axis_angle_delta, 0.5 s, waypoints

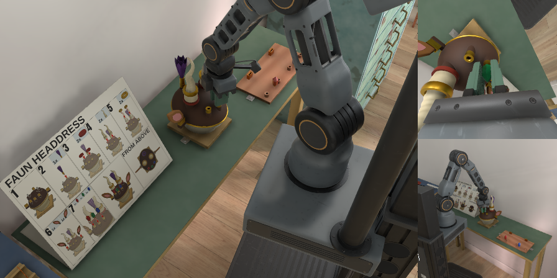R 371 -139 161, 0 0 -100, -75 67 0, 15. Base. Camera 32 754 1152, 24 -58 -78, -92 -38 0

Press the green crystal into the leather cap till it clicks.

position: 0.1 0.0 -1.0; rotation: -0.27 -0.79 -0.56 0.1; gripper: 0.0
base: 0.0 0.0 0.0
